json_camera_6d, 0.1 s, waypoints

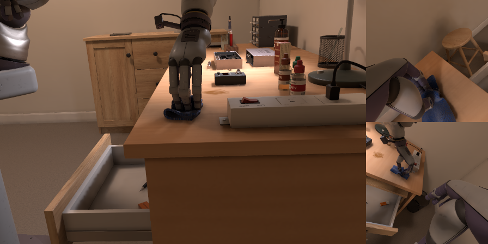R -338 -185 540, 5 95 32, 93 7 -36, 106, tips 16 -12 136, 28 115 137, 5 116 138, -18 116 134. L 2 -39 646, 4 96 29, 19 -29 94, 4, tips 17 -45 134, 24 -65 137, 6 -66 136, -13 -63 134. Camera 942, -5 -95 -32
{"right": {"position": [-0.338, -0.185, 0.540], "rotation": [0.363, -0.319, 0.876, 0.931, 0.073, -0.359], "gripper": 0.106, "thumb": [0.016, -0.012, 0.136], "index": [0.028, 0.115, 0.137], "middle": [0.005, 0.116, 0.138], "ring": [-0.018, 0.116, 0.134]}, "left": {"position": [0.002, -0.039, 0.646], "rotation": [-0.981, -0.022, 0.194, 0.192, -0.293, 0.937], "gripper": 0.004, "thumb": [0.017, -0.045, 0.134], "index": [0.024, -0.065, 0.137], "middle": [0.006, -0.066, 0.136], "ring": [-0.013, -0.063, 0.134]}}

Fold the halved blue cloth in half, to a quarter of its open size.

{"right": {"position": [-0.338, -0.185, 0.540], "rotation": [0.363, -0.319, 0.876, 0.931, 0.073, -0.359], "gripper": 0.106, "thumb": [0.016, -0.012, 0.136], "index": [0.028, 0.115, 0.137], "middle": [0.005, 0.116, 0.138], "ring": [-0.018, 0.116, 0.134]}, "left": {"position": [0.002, -0.040, 0.646], "rotation": [-0.981, -0.023, 0.194, 0.192, -0.296, 0.936], "gripper": 0.000, "thumb": [0.020, -0.070, 0.122], "index": [0.023, -0.049, 0.131], "middle": [0.005, -0.058, 0.133], "ring": [-0.013, -0.062, 0.134]}}
